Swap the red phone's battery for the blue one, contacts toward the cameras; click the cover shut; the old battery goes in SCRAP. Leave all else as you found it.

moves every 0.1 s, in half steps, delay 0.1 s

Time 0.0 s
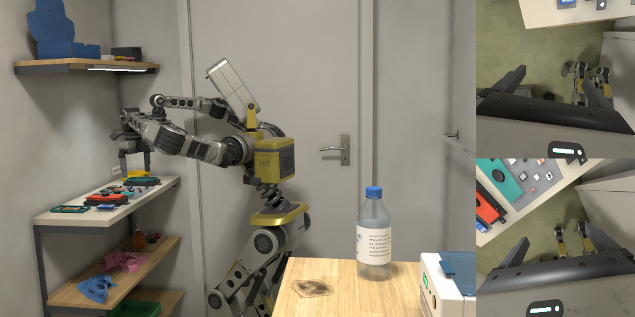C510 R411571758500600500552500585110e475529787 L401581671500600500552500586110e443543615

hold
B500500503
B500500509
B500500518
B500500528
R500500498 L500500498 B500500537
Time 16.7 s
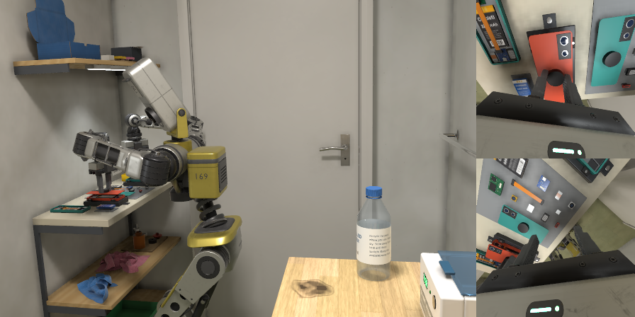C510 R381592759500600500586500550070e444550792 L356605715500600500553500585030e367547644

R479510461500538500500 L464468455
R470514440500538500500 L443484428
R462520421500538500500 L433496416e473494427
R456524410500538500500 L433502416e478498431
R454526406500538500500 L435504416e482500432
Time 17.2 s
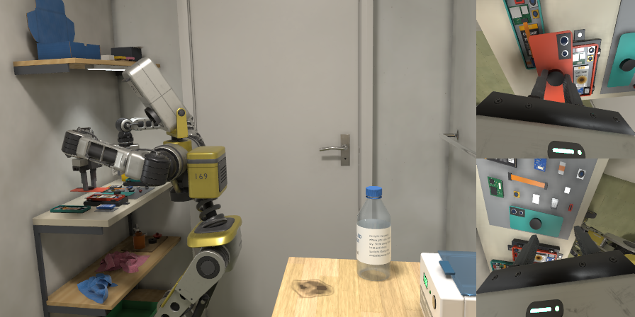C510 R372597742500600501599499517070e429541786 L342600697500600500553500585030e361545628

R451526405498538500500 L435504416
R451524405498538502500e417468441 L433502416
R454522408498538502500e422472436 L438502419
R463518427500530500500 L451500437
R476512451500520500500 L467500459
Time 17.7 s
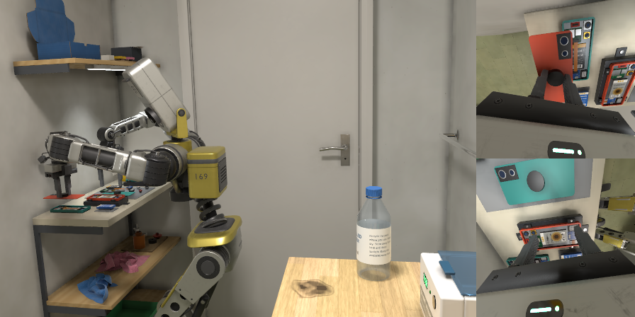C510 R360603718501600501599499483070e407534771 L325601676500600501553499585030e359546612

R488506476498510502500 L483500481
L495500493
hold
R500500502500500500500
R500502500
R500512500
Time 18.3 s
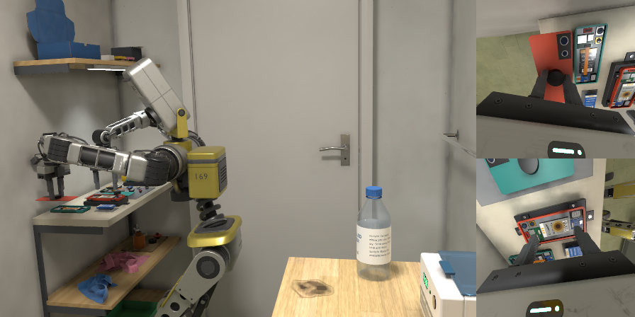C510 R358604715500600500598500478070e404533769 L323601673500600500553500585030e359547610

R500524500
R500532500
R500532498
R500526498
R500518500
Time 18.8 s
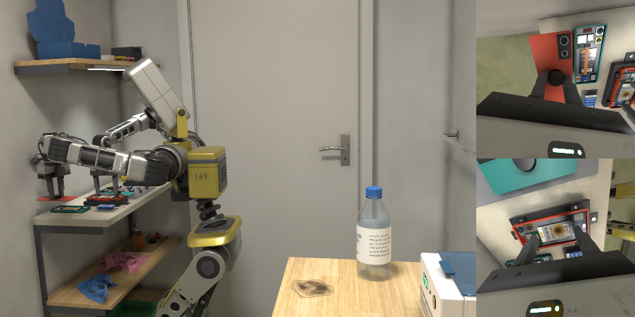C510 R358611715500600500598500478070e402537768 L323601673500600500553500585030e359547611

R500510500
hold
hold
R500498500500498500460
R500498500500498500460
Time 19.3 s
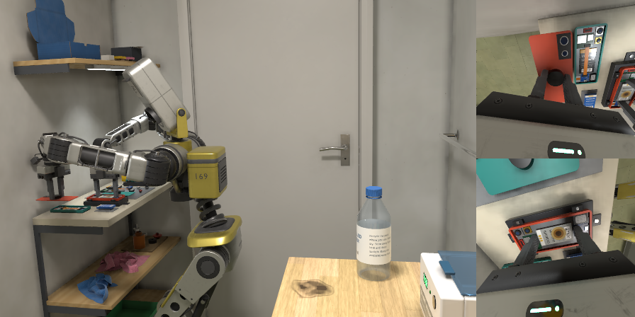C510 R358613715500600500598500479070e402537768 L323601673500600500553500585030e359547611

R500500500500500500460
R500500500500500500490
R500500500500500500490
R500500500500500500490
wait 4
R500484500
R501464504
R498444525500496500500e526480512
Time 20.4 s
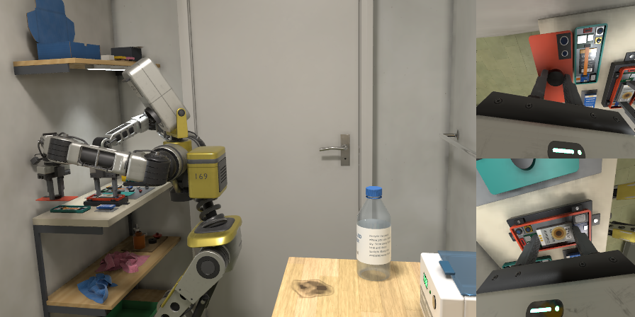C510 R358609715500600500598500479064e403536769 L323601673500600500553500585030e359547611

R497440553500490500500e541484526
R496460582500486500500e547502539
R495484602502482500500e550518546
R494496610502480500500e548526545
R492496611502478502500e547526539
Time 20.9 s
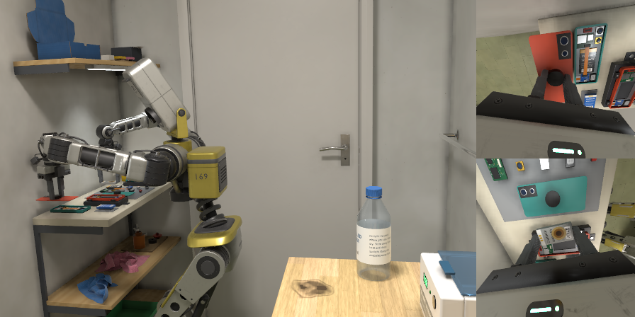C510 R357600738500600500600500493064e416537779 L323601673500600500553500585030e359547611

R494498610504478501500e544524533
R497498612504478501500e539524528
R499500612504478501500e537522524
R501502611504478501500e534522521
R501504611504478501500e531520517
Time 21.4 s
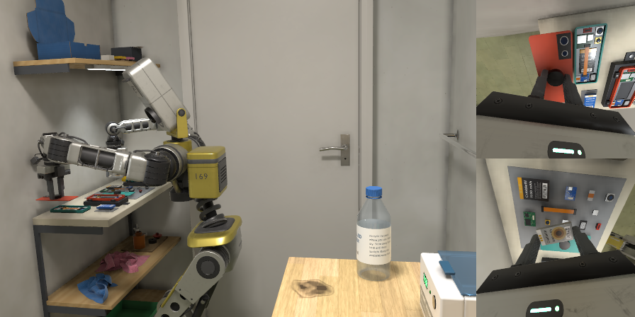C510 R356600768498600503599502514064e427544787 L323601673500600500553500585030e359547610

R503506611504478501500e527518514
R505506611504478501500
R507506610504478501500
R507506610506478501500
R507506610506478501500
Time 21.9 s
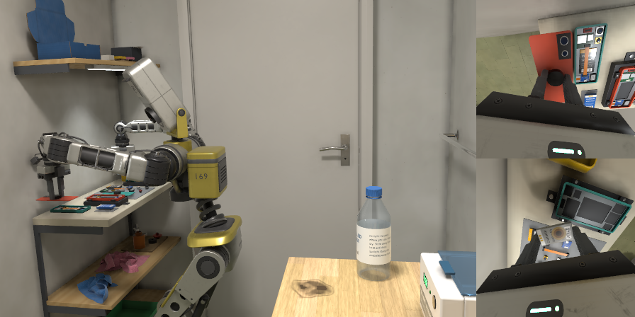C510 R358602799496600505594502534064e432549790 L323601673500600500553500585030e359547610

R507506610506478501500
R507508610506478501500
R508510608506478501500
R508508604507480503500
R506506584507484503500
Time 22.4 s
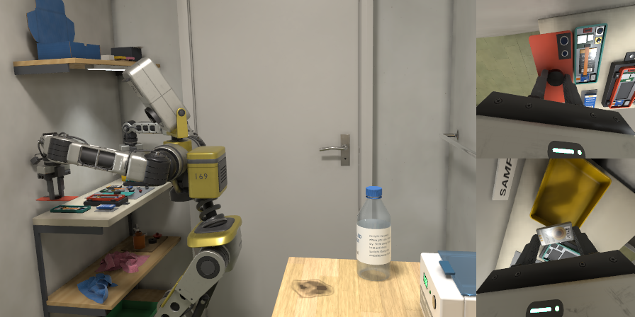C510 R360604829494599509586501552064e427552789 L323601673500600500553500585030e359547610

R503504556504488501500
R498502527
R497500509502498500500
hold
hold
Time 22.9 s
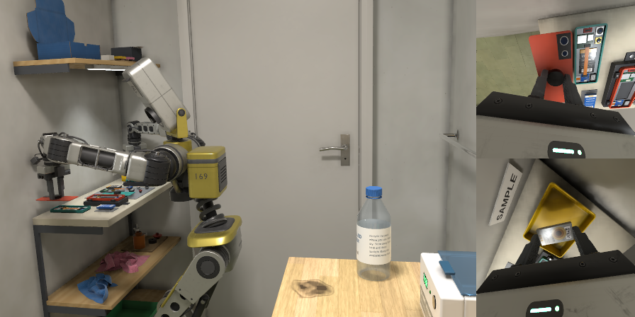C510 R361605837493599511583500556064e423553787 L323601673500600500553500585030e359547611

R500516498498500498500
R499534496
R499548496498500498500
R501550496496500499500
R500540498
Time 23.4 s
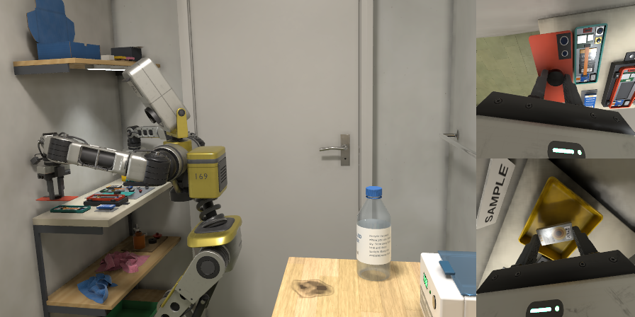C510 R361614836494599508583500556064e421557788 L323601673500600500553500585030e359547611

R498526498
hold
R502502500500500500510
R500502502500500500508
hold
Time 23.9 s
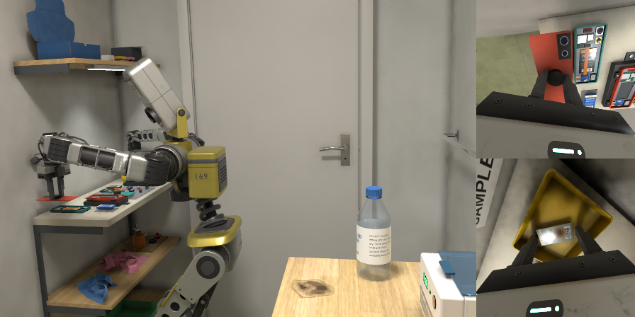C510 R361618836495600508582500557072e421558788 L323601673500600500553500585030e359547611

hold
hold
R500500500
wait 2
R500482500
R500460498
R500434486502498502500
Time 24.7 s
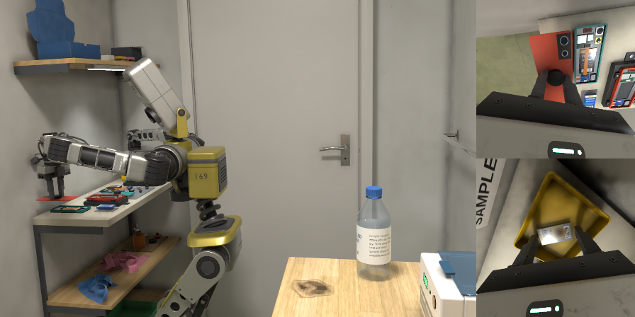C510 R361613836494600508582500557072e421557787 L323601673500600500553500585030e359547611

R499422470502494502494
R498444438500490498500
R495474410499488496500
R495492397497486496500
R496496395497484496495e527494506
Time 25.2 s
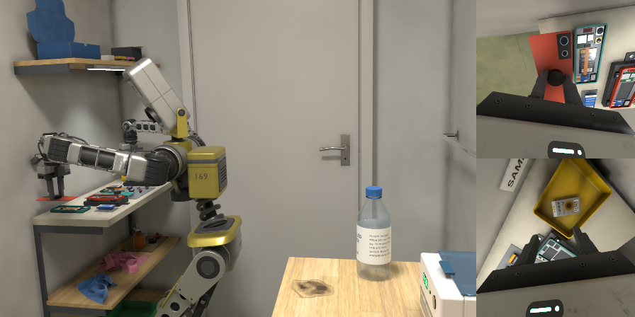C510 R360601817494600508577499564066e431552790 L323601673500600500553500585030e359547611

R496498393497484496500e514490502
R496498393495484497500
R498500393495484497500
R498500395495484497495
R498502395497484496500
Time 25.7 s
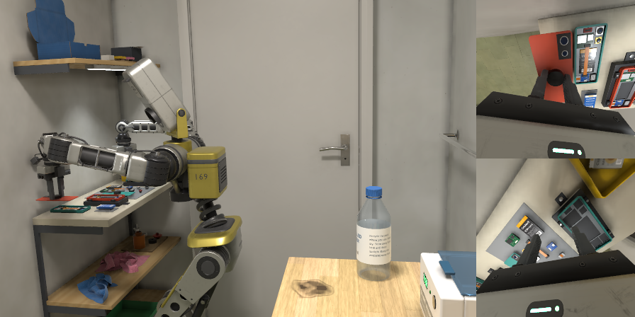C510 R359601788496600505566498575056e433550790 L323601673500600500553500585030e359547611

R500504394497484496500
R502504394495484497500e476484490
R502504394496484499500e476480488
R502504394498484498500
R505508396498484498500
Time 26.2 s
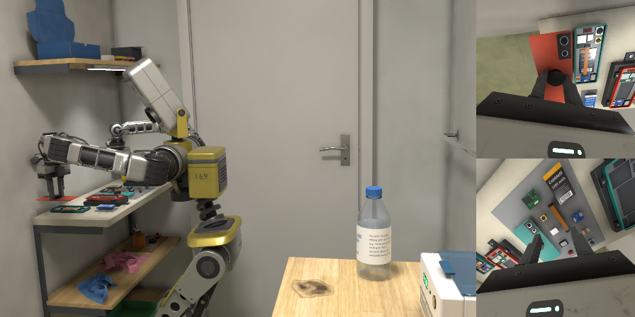C510 R359602760498600503554498584056e426546787 L323601673500600500553500585030e359547611

R505508396498484498500
R505506396498486498500
R507508395498486498500e450478468
R507508397498484498500e449476462
R507508397498484498500e446480458
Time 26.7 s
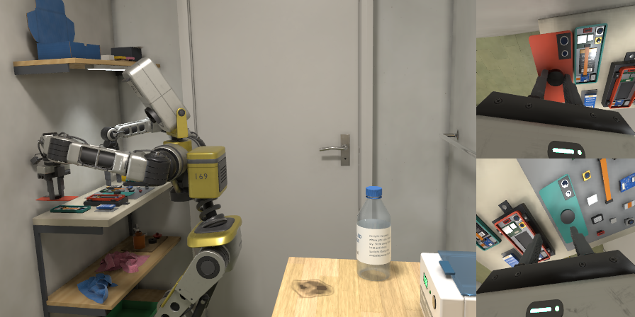C510 R361604731499600502541498591056e413541779 L323601673500600500553500585030e359547611

R507510395498484498500e444486455
R507510395498484500500e442486447
R507510397498486500500e444488443
R509510397498486498500e445490436
R508510401498486498500
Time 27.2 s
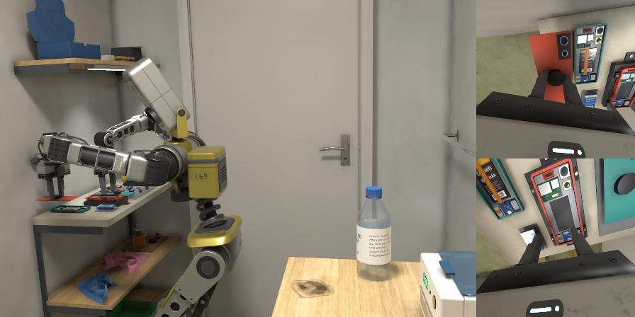C510 R363607703500600501528499596056e397537764 L323601673500600500553500585030e359547611

R505510422498488500500
R505506448498492500500
R502502475
hold
R500500500
